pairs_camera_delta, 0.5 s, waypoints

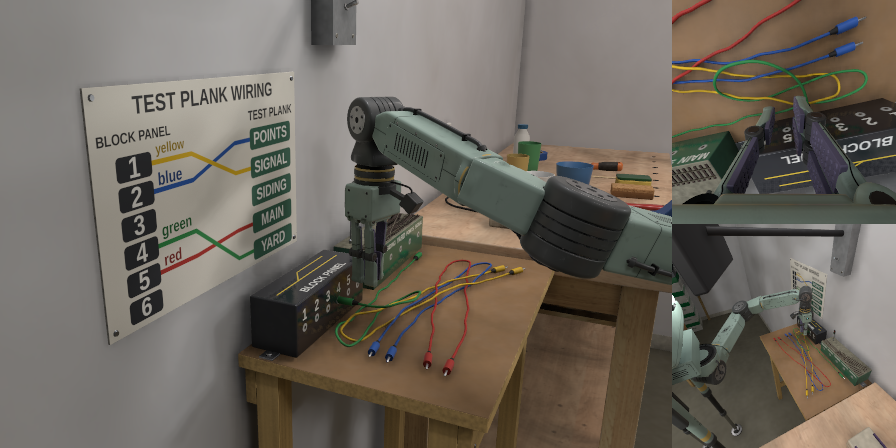R 57 76 1008, -2 97 26, -63 19 -75, 22. Base. Camera 1304, 0 -96 -28

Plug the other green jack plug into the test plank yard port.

position x=+47 y=-29 z=+63 rotation rx=-2.0 ry=+32.4 rz=+12.8 | base forward=+0 left=+0 turn_left=+0.0
